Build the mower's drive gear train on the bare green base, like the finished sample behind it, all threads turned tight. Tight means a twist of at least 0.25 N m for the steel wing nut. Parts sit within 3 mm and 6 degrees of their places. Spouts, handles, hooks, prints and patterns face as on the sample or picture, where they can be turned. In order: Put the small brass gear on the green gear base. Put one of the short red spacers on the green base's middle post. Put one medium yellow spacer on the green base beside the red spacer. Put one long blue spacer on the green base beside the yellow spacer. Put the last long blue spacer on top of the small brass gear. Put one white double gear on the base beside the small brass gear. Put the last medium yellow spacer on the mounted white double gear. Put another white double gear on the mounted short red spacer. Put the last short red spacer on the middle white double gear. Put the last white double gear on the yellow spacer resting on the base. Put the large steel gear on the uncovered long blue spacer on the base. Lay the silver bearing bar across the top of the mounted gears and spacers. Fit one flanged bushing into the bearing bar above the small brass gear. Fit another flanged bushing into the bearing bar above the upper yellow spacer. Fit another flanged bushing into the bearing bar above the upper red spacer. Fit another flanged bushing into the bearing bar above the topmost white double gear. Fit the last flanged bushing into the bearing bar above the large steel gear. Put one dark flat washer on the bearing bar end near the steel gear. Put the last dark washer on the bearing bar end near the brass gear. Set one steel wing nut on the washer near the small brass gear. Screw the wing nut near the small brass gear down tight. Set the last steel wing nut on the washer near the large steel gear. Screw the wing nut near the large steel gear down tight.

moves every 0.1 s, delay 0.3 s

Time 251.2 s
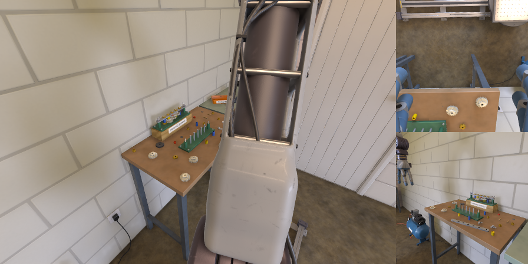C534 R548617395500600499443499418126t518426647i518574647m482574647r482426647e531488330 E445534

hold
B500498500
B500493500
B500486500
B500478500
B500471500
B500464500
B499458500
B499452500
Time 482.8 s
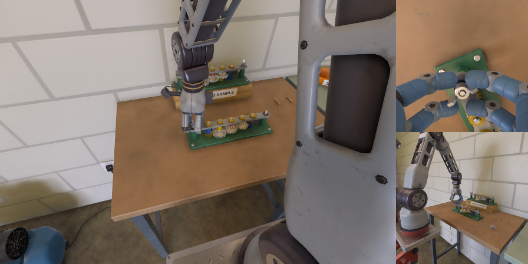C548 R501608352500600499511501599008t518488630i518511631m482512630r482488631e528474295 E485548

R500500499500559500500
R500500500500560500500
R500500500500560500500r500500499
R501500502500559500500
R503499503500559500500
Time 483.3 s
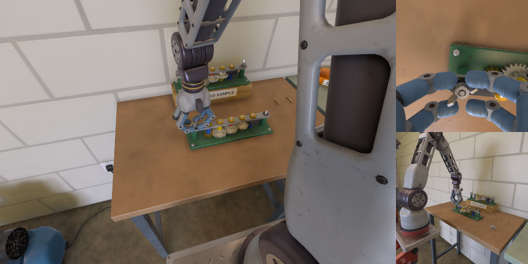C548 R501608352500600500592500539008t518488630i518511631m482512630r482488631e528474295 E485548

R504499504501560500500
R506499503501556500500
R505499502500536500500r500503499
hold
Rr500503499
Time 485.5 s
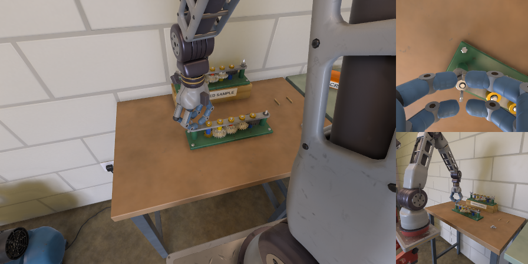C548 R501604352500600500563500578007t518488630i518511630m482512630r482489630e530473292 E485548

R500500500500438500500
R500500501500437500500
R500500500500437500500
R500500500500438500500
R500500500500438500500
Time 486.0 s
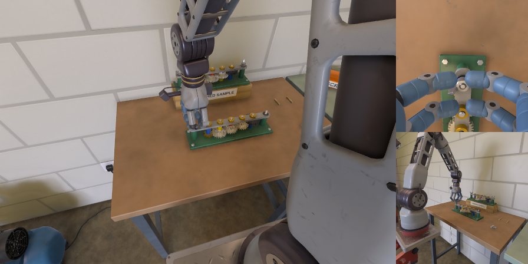C548 R501604352500600499469501595007t518488630i518511630m482512630r482489630e529473293 E485548

R500500500500438500500
R500500500500438500500
R500500500500438500500
R500500500500438500500
R500500500500438499500
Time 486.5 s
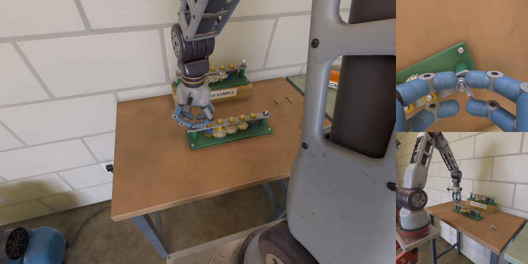C548 R501604352500600499401500514007t518488630i518511630m482512630r482489630e530473293 E485548

R500500500500438499500
R500500500500438500500
R500500500500438500500
R500500500500442500500
R500500500500462500500
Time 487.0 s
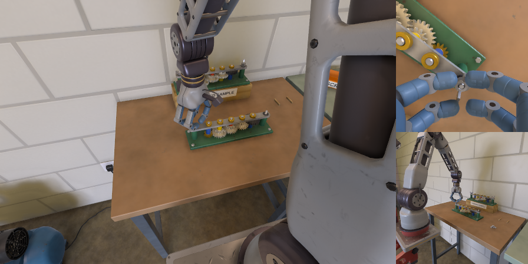C548 R501604352501600499443500418007t518488630i518511630m482512630r482489630e529473293 E485548

R500500500500485500500
R500500500500497500500
hold
hold
R500508500500503500500
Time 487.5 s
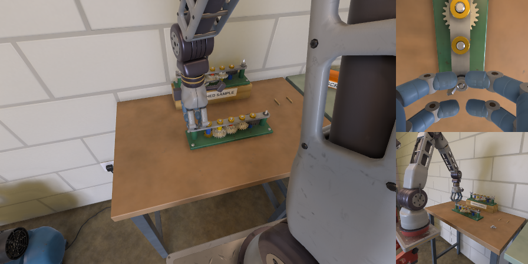C548 R501604352501600499528499404007t518488630i518511630m482512630r482489630e529473293 E485548

R500515500500509500500
R500513500500527500500
R500504500500546500500
R500500500500557500500
R500500500500560500500i500501501r500499501
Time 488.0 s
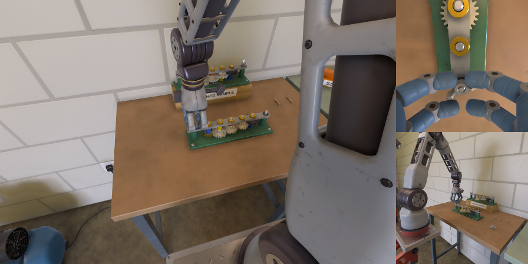C548 R501607352501600499523499403007t518488630i518511630m482512630r482489630e528474295 E485547

R500500500500560500500
R500500500500559500500
R500500500500559500500
R500500500500560500500
R500500500500560500500
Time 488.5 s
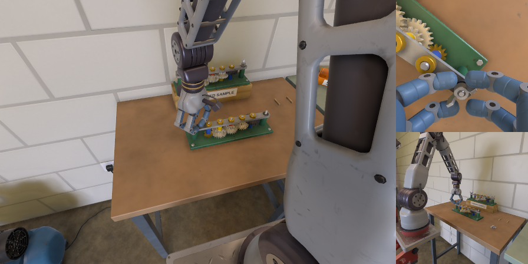C548 R501608352500600499435500424008t518488630i518511630m482512630r482489630e528475296 E485548

R500500500500559500500
R500500500500559500500
R501500500500560500500
R501501499500560500500
R500501499500559500500
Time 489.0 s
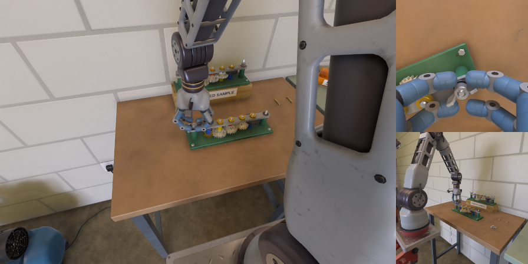C548 R501608352500600499402500519008t518488630i518512631m482512630r482488631e528475296 E485548

R500500500500559500500
R500500500500560500500
R500500500500560500500
R500500500500559500500
R500500500501559500500
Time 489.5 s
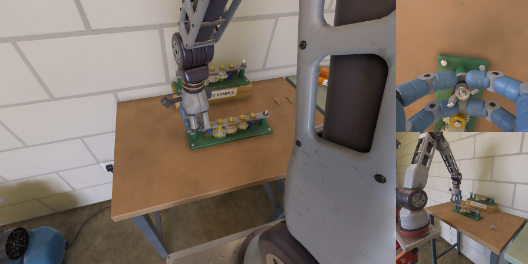C548 R501608352500600499469501595008t518488630i518512631m482512630r482488631e528475296 E485548

R500500500501560500500
R500500500500560500500
R500500500500559500500
R500500500500559500500
R500500500500560500500
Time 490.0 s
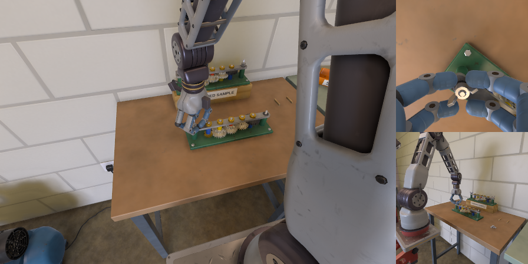C548 R501608352500600500568500573008t518488630i518512631m482512630r482488631e528474295 E485548

R501500502500560500500
R503499503500559500500
R505499503500559500500i500499499
R506499503500556500500
R504500502500536500500r500502499
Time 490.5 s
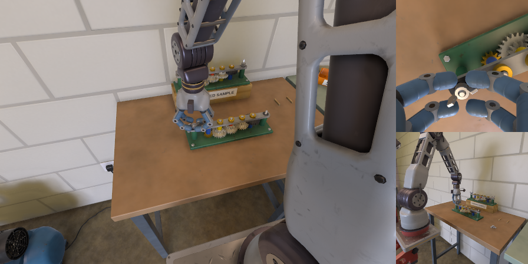C548 R501608352501600499597499477008t518488630i518512631m482512630r482488631e528475296 E485548

R502500501500514500500r500503498
hold
Rr500503498
R500500500500500500500
R500498500500498500500r500503499
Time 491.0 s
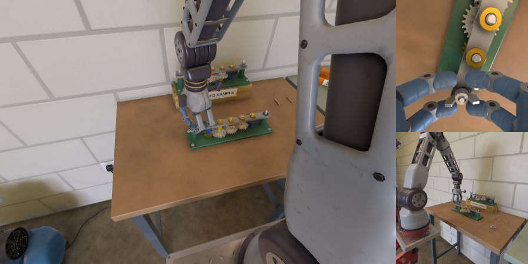C548 R503608353501600499556499417007t518488630i518511630m482512630r482486632e529475296 E485548

R497492498500488500500
R494487496500475500500
R494489496500459500500
R497496498500446500500r500499500
R500499500500440500500
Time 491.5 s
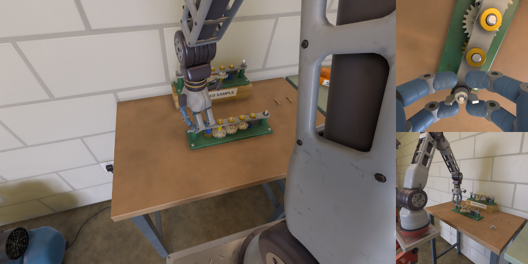C548 R503608353501600499558499418007t518488630i518511630m482512630r482488630e529474295 E485548

R500500500500438500500
R500500500500438500500
R500500500500438500500
R500500500500438500500
R500500500499438500500
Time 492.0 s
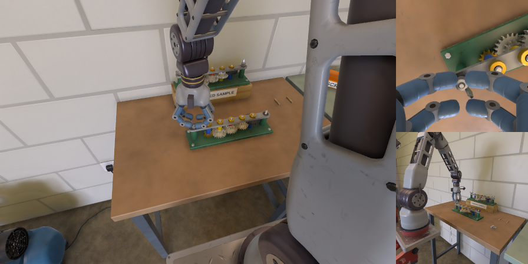C548 R501604352501600500600499500007t518488630i518511630m482512630r482489630e529473293 E485548

R500501500499438500500
R500500500500438500500
R500500500500437500500
R500500500500437500500
R500501500499438500500
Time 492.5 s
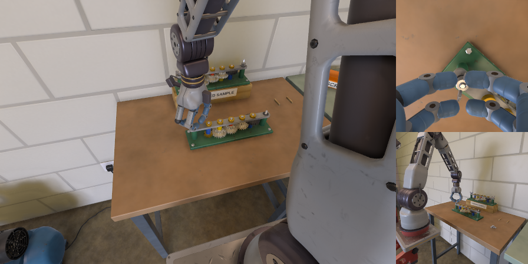C548 R501604352501600499544500590007t518488630i518511630m482512630r482489630e529473293 E485548

R500500500500438500500
R500500501500438500500
R500499500500438500500
R500500500499438500500
R500500500500438500500
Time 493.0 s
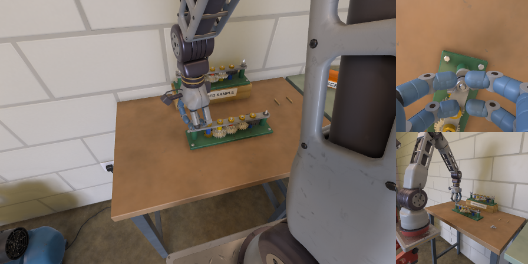C548 R501604352500600499439501579007t518488630i518511630m482512630r482489630e529473293 E485548

R500500500500438500500
R500500500500438500500
R500500500500438500500
R500500500500438500500
R500500500500438500500
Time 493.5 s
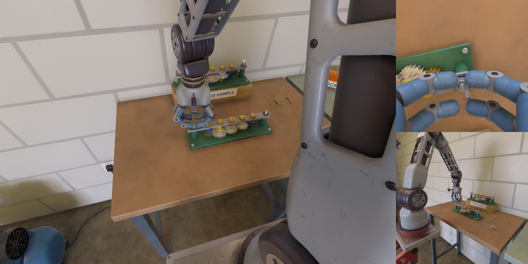C548 R501604352500600499402500481007t518488630i518511630m482512630r482489630e529473293 E485548

R500500500500437500500
R500500500500437500500
R500500500500442500500
R500500500500463500500
R500500500500485500500
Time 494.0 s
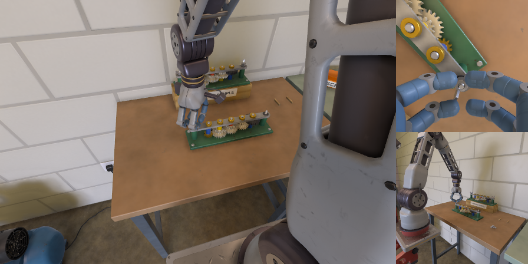C548 R501604352500600499462499407007t518488630i518511630m482512630r482489630e529473293 E485548

R500500500
hold
R500501500
R500508500500503500500
R500515500500508500500
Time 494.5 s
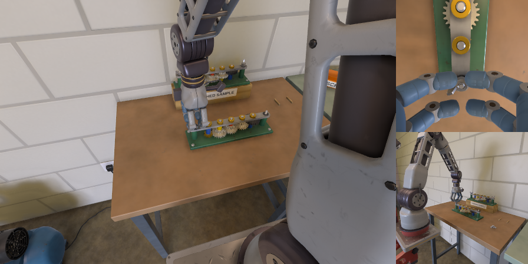C548 R501604352501600499528499404007t518488630i518511630m482512630r482489630e529473293 E485548

R500512500500527500500
R500504500500547500500
R500500500500557500500i500501500
R500500500500559500500i500501501r500499501
R500500500500560500500
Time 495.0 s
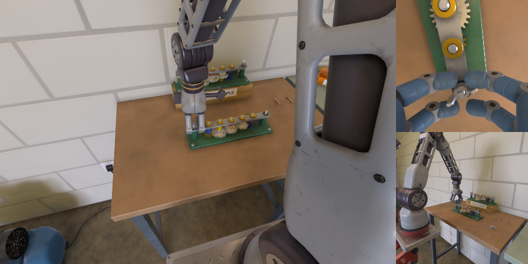C548 R501608352501600499503499400007t518488630i518511630m482512630r482489630e528475296 E485548

R500500500500560500500i500501501
R500500500500559500500
R500500500500559500500
R500500500500559500500
R500500499500560500500
